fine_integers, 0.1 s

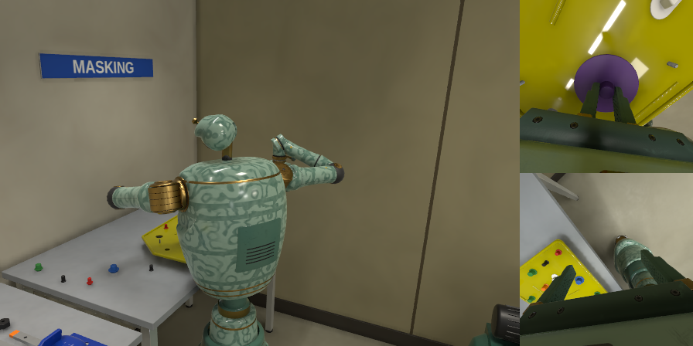R 283 -428 242, -1 -1 -100, -98 -18 1, 110. L 322 15 64, 0 -1 -100, -58 -81 1, 24. Base. Camera -1124 742 794, 77 -58 -26, -59 -80 3
28328,-42840,24202,24025,-20064,-89,11000,32177,1496,6394,29813,-9532,-17,2356,0,0,0

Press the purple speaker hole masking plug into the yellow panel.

28419,-42851,24163,24044,-20048,-117,11000,32202,1483,5661,29822,-9528,-23,0,4,-6,-1
